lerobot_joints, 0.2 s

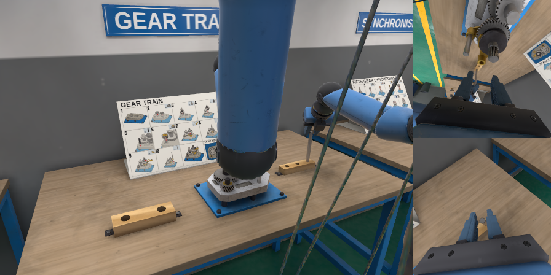R joints 8 -9 107 -16 -61 -155, 503 -330 152, 56 -32 -76, -50 -87 0, 23. L joints -22 1 114 26 -92 -50, 440 -38 239, 17 -54 -82, 97 22 5, 40. Torso joints 836. Base. Camera -225 417 493, 86 -37 -35, -40 -92 -1
{"right_j1.pos": 8.3, "right_j2.pos": -9.0, "right_j3.pos": 106.9, "right_j4.pos": -15.7, "right_j5.pos": -60.5, "right_j6.pos": -155.4, "right_grip.pos": 25, "left_j1.pos": -22.3, "left_j2.pos": 1.4, "left_j3.pos": 114.5, "left_j4.pos": 26.1, "left_j5.pos": -92.0, "left_j6.pos": -49.5, "left_grip.pos": 43, "t1.pos": 835.8, "forward.pos": 0.0, "left.pos": 0.0, "turn_left.pos": 0.0}

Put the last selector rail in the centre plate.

{"right_j1.pos": 8.3, "right_j2.pos": -8.9, "right_j3.pos": 106.3, "right_j4.pos": -15.7, "right_j5.pos": -60.0, "right_j6.pos": -155.3, "right_grip.pos": 0, "left_j1.pos": -16.5, "left_j2.pos": -4.2, "left_j3.pos": 121.9, "left_j4.pos": 26.4, "left_j5.pos": -92.6, "left_j6.pos": -48.7, "left_grip.pos": 85, "t1.pos": 835.8, "forward.pos": 0.0, "left.pos": 0.0, "turn_left.pos": 0.0}
